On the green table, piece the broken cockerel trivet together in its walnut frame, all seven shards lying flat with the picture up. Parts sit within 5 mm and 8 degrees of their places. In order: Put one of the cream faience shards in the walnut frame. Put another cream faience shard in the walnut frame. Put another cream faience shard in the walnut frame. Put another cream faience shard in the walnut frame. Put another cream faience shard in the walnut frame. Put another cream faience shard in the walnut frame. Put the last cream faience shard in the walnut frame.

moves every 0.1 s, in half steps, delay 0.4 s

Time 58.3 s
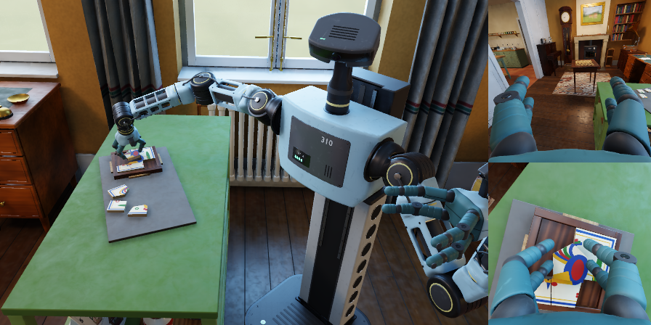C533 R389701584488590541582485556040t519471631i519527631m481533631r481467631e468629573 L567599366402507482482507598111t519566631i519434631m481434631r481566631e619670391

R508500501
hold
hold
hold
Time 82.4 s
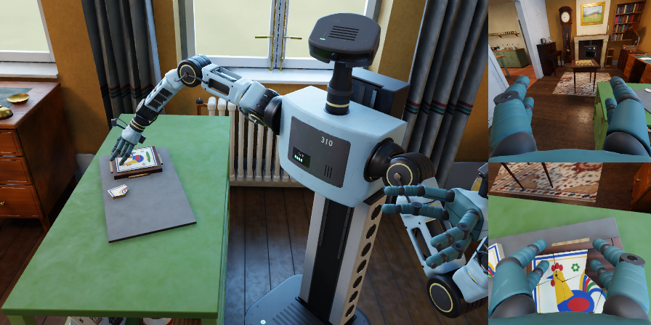C533 R379701575444579476477513596065t519459631i519541631m481541631r481459631e461609560 L566599366402507482482507598111t519566631i519434631m481434631r481566631e619670391

R531486372506476513500
R531502370505476513500
R530512376503478514500
R529524391502480512500
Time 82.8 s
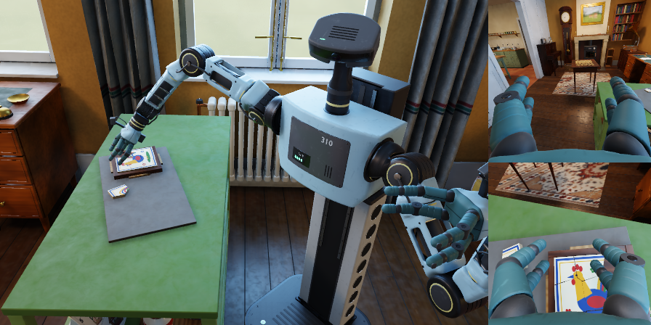C533 R382695563442577474470509595065t519459631i519541631m481541631r481459631e464599558 L566599366402507482482507598111t519566631i519434631m481434631r481566631e619670391

R525532406502482510500
R519536429501486508500
R509532451
R504520477
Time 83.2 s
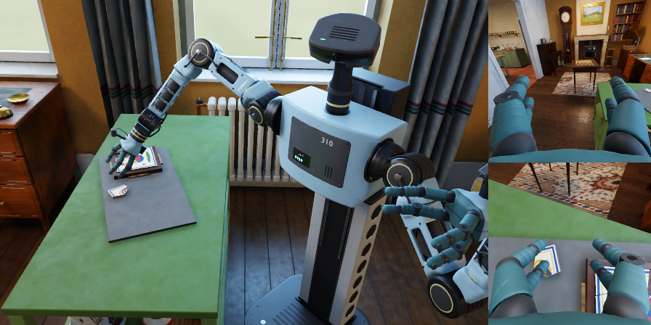C533 R387695541439573469458502591065t519459631i519541631m481541631r481459631e470597566 L567599365402507482482506598111t519566631i519434631m481434631r481566631e619670391

hold
R502500500
hold
hold
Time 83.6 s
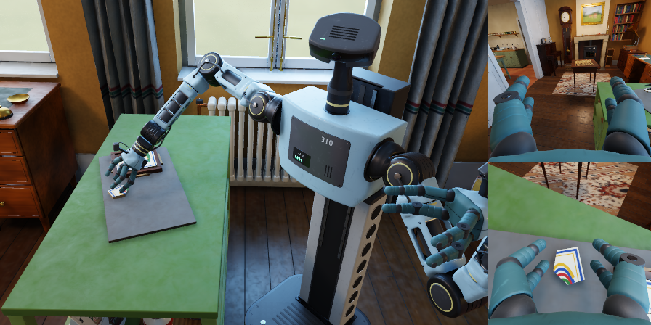C533 R389701530438571466451500587065t519459631i519541631m481541631r481459631e475614579 L567599366402507482482507598111t519566631i519434631m481434631r481566631e619670391

hold
hold
R500512502
R500524502
R502528502
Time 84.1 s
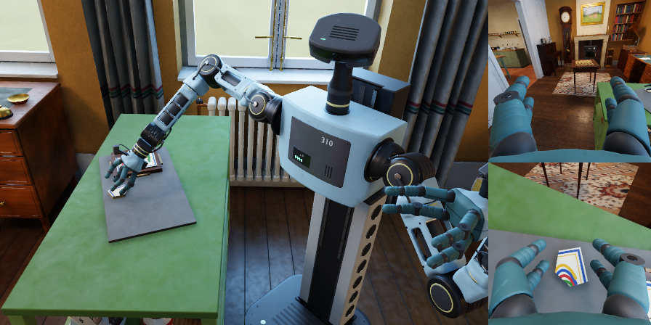C533 R389702529438571466451500587065t519459631i519541631m481541631r481459631e475616579 L567599366402507482482507598111t519566631i519434631m481434631r481566631e619670391

R502524502
hold
hold
R502500500
hold
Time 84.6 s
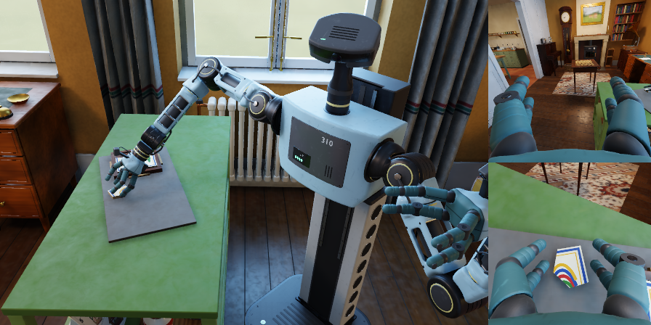C533 R389705529438571466451500587065t519459631i519541631m481541631r481459631e474618579 L567599366402507482482507598111t519566631i519434631m481434631r481566631e619670391

hold
R500498500t500506500i500494500m500494500r500506500
R498498498t500512500i500488500m500488500r500512500
Ri500488500m500488500r500512500
Rt500503500i500494500m500494500r500506500
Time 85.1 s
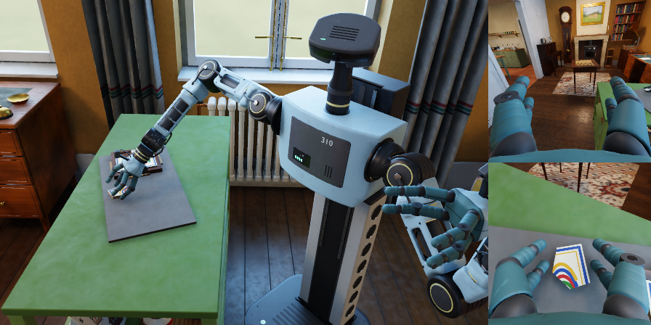C533 R389707529438571466451500587065t519459631i519541631m481541631r481459631e474620579 L567599366402507482482507598111t519566631i519434631m481434631r481566631e619670391

Rt500502499i500495499m500494499r500506499
hold
hold
Rt500501500
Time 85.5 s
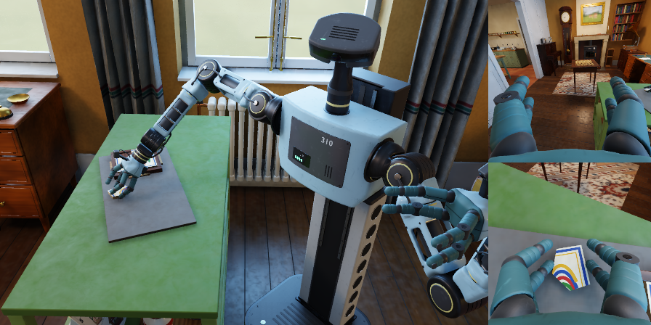C533 R389707529438571466451500587045t519469631i519531631m481533631r481467631e474620579 L567599366402507482482507598111t519566631i519434631m481434631r481566631e619670391

R502494502
R502488502
R502478502
R501468508
R496458535500504498500
R490450565498510498500
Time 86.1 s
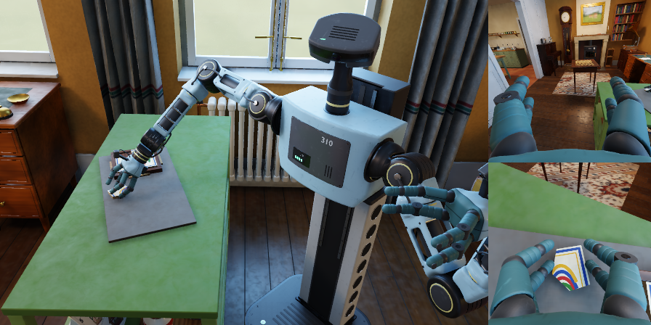C533 R389707529438571466451500587041t519471630i519528630m481532631r481468631e474620579 L567599366402507482482507598111t519566631i519434631m481434631r481566631e619670391

R483454593497516496500
R479464604497518496500
R477476608497516496500
R478488612497516496500
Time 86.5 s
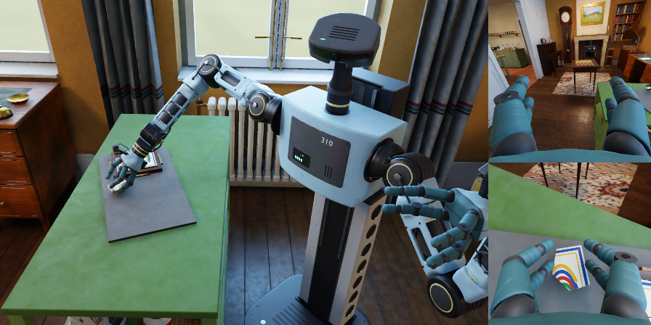C533 R388701533438571466452500588041t519471630i519528630m481532631r481468631e475615579 L567599366402507482482507598111t519566631i519434631m481434631r481566631e619670391

R479492618497518496500
R480498622497520496500
R478500622497520496500
R480506620497520496500
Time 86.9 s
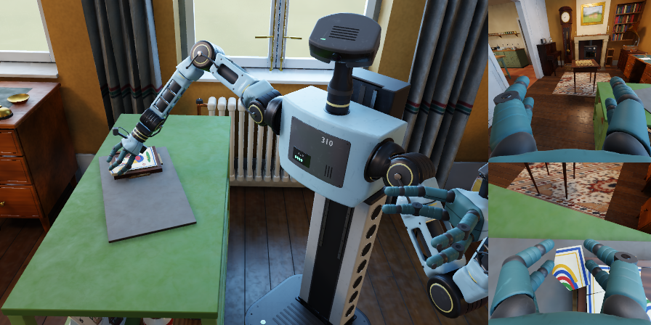C533 R384695551436572471461503592041t519471630i519528630m481532631r481468631e471600569 L566599365402507482482507598111t519566631i519434631m481434631r481566631e619670391

R481510607497518496500
R485514592500516498500
R490518567500512500500
R494518544
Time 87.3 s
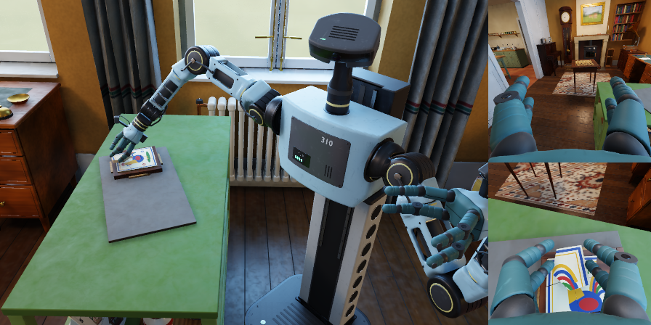C533 R380695571435573476472506596041t519471630i519528630m481532631r481468631e467601565 L567599366402507482482507598111t519566631i519434631m481434631r481566631e619670391

hold
hold
R502498502500502500500
hold
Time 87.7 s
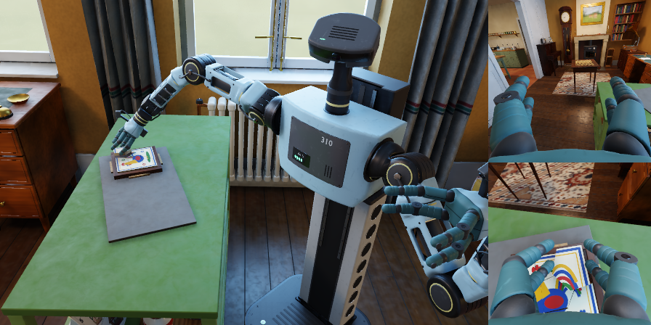C533 R377698586435573481480508598041t519471630i519528630m481532631r481468631e465609566 L566599366402507482482507598111t519566631i519434631m481434631r481566631e619670391

hold
hold
hold
R502506500501500504500
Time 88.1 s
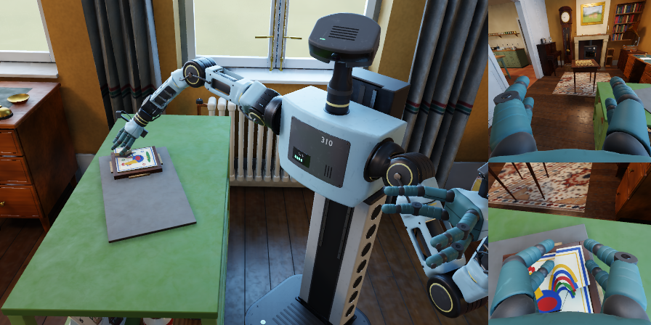C533 R377699588435573481481508598041t519471630i519528630m481532631r481468631e465612567 L566599366402507482482507598111t519566631i519434631m481434631r481566631e619670391

R504512499
R504516499501502504500
R504512499
hold
hold
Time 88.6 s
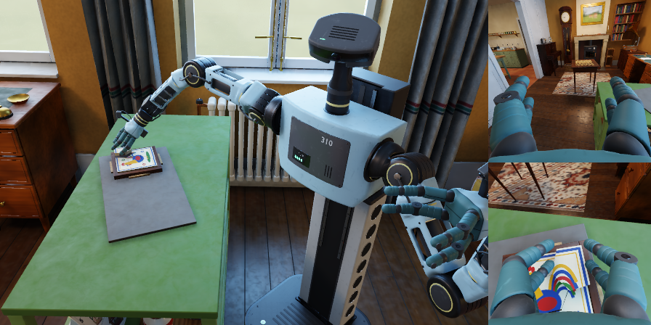C533 R377699588434573482481508598041t519471630i519528630m481532631r481468631e465612567 L566599366402507482482507598111t519566631i519434631m481434631r481566631e619670391

hold
hold
hold
hold
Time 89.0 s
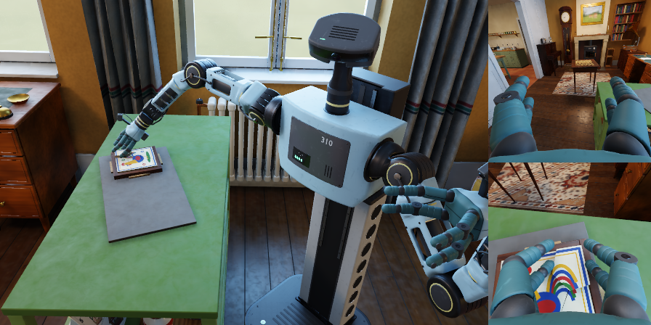C533 R377702588433572483482507598041t519471630i519528630m481532631r481468631e465614568 L566599366402507482482507598111t519566631i519434631m481434631r481566631e619670391

hold
Rt500499500i500501500m500496499r500504499
Rt500494501i500506501m500501500r500499500
Rt500490501i500512501m500507500r500493500
Rt500489500i500513500m500509500r500491500
Rt500493500i500509500
Ri500505500
Rm500502500
hold
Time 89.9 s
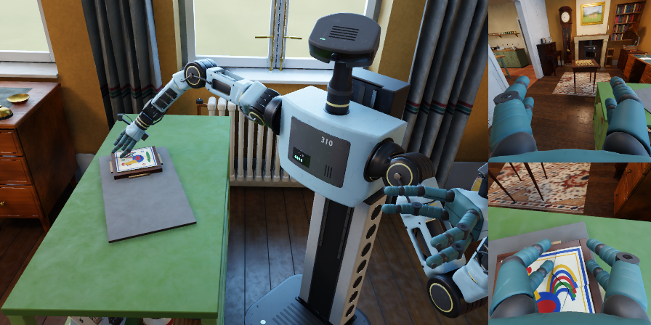C533 R377702588433572483482507598054t519464631i519534631m481535631r481465631e465614568 L566599366402507482482507598111t519566631i519434631m481434631r481566631e619670391

R502496502
R502488502
R502474502500498500500
R502458500
R504440499500490500500
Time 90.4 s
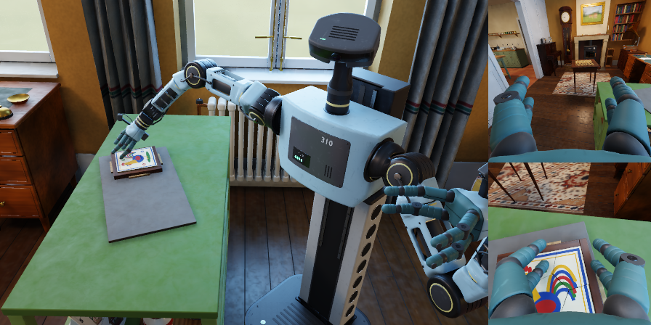C533 R377702588433572483482507598066t519459631i519541631m481541631r481459631e465614568 L566599366402507482482507598111t519566631i519434631m481434631r481566631e619670391

R502422498500476502500
R502416500500464502500
R500424500500460500500
R502440498500458500500
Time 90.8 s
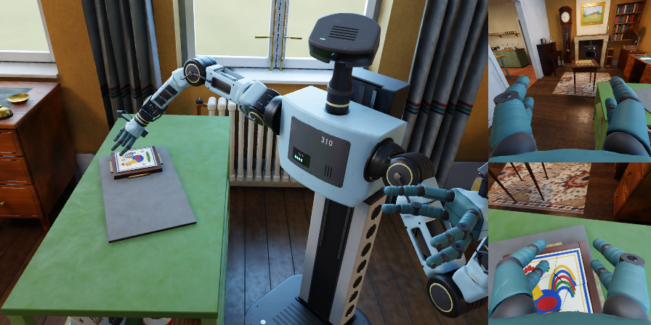C533 R377698588433572482481507598066t519459631i519541631m481541631r481459631e465611567 L566599366402507482482507598111t519566631i519434631m481434631r481566631e619670391

R502452498500458500500
R502462498498462500500
R502472502500470500500
R504482501500482500500
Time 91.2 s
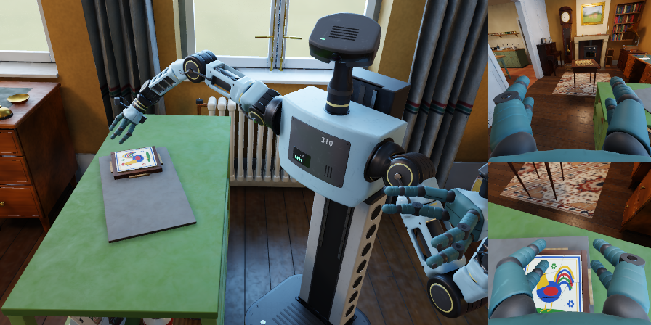C533 R377683588439572467459507591066t519459631i519541631m481541631r481459631e465607566 L567599366402507482482507598111t519566631i519434631m481434631r481566631e619670391

R504490501
hold
hold
hold
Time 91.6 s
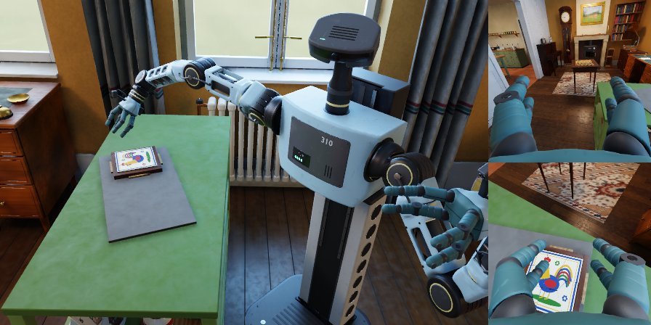C533 R377678587446572456443507582066t519459631i519541631m481541631r481459631e465613567 L566599366402507482482507598111t519566631i519434631m481434631r481566631e619670391

hold
hold
hold
hold
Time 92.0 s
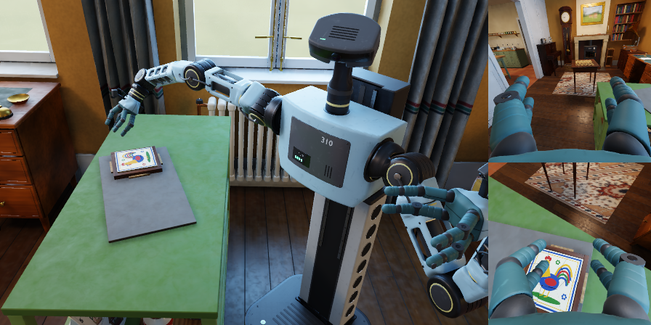C533 R377677587447572455441507581066t519459631i519541631m481541631r481459631e465615568 L566599366402507482482507598111t519566631i519434631m481434631r481566631e619670391

hold
hold
hold
hold
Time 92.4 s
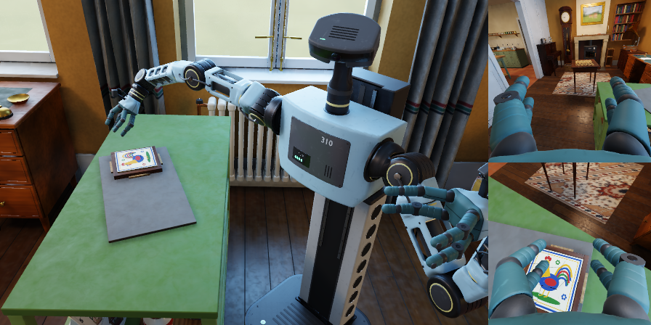C533 R377677587447572455441507581066t519459631i519541631m481541631r481459631e465615568 L566599366402507482482507598111t519566631i519434631m481434631r481566631e619670391

done
